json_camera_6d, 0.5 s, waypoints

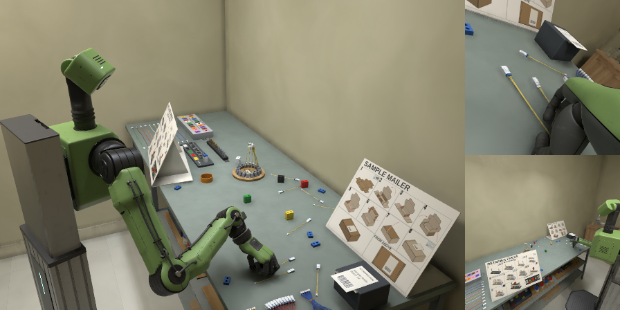R 103 390 1378, 9 91 41, 86 14 -49, 10, tips 16 29 105, 18 65 108, 6 43 74, -10 40 66. Base. Camera 913, -1 -91 -41
{"arm": {"position": [0.103, 0.390, 1.378], "rotation": [0.497, -0.391, 0.774, 0.863, 0.136, -0.486], "gripper": 0.010, "thumb": [0.016, 0.029, 0.105], "index": [0.018, 0.065, 0.108], "middle": [0.006, 0.043, 0.074], "ring": [-0.010, 0.040, 0.066]}, "base": [0.000, 0.000, 0.000]}

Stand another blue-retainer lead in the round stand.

{"arm": {"position": [0.105, 0.392, 1.375], "rotation": [0.500, -0.389, 0.774, 0.862, 0.131, -0.490], "gripper": 0.002, "thumb": [0.018, 0.034, 0.106], "index": [0.019, 0.056, 0.108], "middle": [0.006, 0.043, 0.074], "ring": [-0.010, 0.040, 0.065]}, "base": [0.000, 0.000, 0.000]}
